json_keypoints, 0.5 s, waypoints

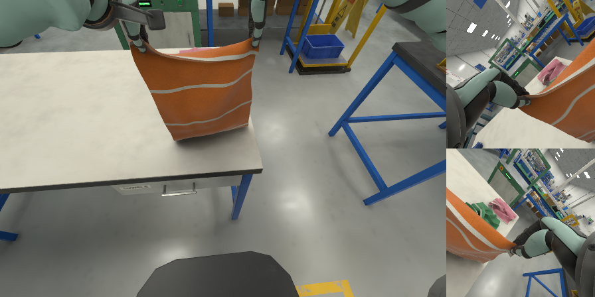R 535 -108 1129, 8 0 -100, 100 0 8, 1, tips 12 28 105, 16 42 105, 7 42 107. L 533 104 1129, 33 0 -95, -95 0 -33, 0, tips 13 -29 106, 18 -41 105, 3 -42 105. Base. Head -6 46. Camera 165 -8 1307, 55 -7 -83, -10 -99 2
{"right": {"points": [524.6, -108.1, 1248.7, 524.3, -108.0, 1128.2, 545.2, -107.9, 1130.0], "thumb": [12.5, 28.4, 105.4], "index": [16.5, 42.0, 105.0], "middle": [7.0, 42.0, 106.5]}, "left": {"points": [494.0, 104.2, 1242.0, 523.7, 103.7, 1125.3, 542.6, 103.6, 1131.9], "thumb": [12.7, -29.0, 105.8], "index": [18.3, -41.1, 105.2], "middle": [3.4, -42.0, 105.2]}, "base": [0.0, 0.0, 0.000], "head": [-0.100, 0.801]}

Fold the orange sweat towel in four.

{"right": {"points": [534.6, -105.5, 1340.7, 538.6, -105.4, 1220.3, 558.4, -105.4, 1222.6], "thumb": [15.0, 52.2, 96.1], "index": [16.2, 30.4, 99.6], "middle": [4.6, 32.6, 101.4]}, "left": {"points": [500.4, 107.0, 1332.3, 537.5, 107.1, 1217.8, 555.9, 107.1, 1225.5], "thumb": [15.4, -54.0, 95.6], "index": [15.9, -27.1, 99.1], "middle": [3.9, -36.9, 102.5]}, "base": [-0.1, -0.1, 0.000]}
